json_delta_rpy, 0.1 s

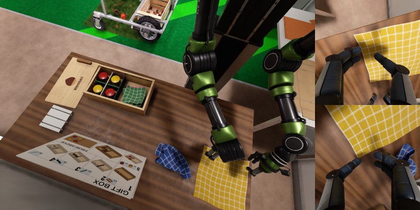R 423 91 86, 13 0 -99, 92 -37 12, 29, tips 0 -24 146, 12 22 146, -12 22 146. L 416 291 84, 3 0 -100, 95 -31 3, 30, tips 0 24 145, 12 -22 147, -12 -23 147. Base. Camera 618 -184 813, -41 -8 -91, -35 94 7

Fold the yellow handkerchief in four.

{"right": {"position": {"x": -1.6, "y": 2.5, "z": -6.5}, "rotation": {"roll": -0.2, "pitch": 0.9, "yaw": 2.1}}, "left": {"position": {"x": -0.2, "y": 6.1, "z": -6.9}, "rotation": {"roll": -0.5, "pitch": 0.7, "yaw": 2.8}}}
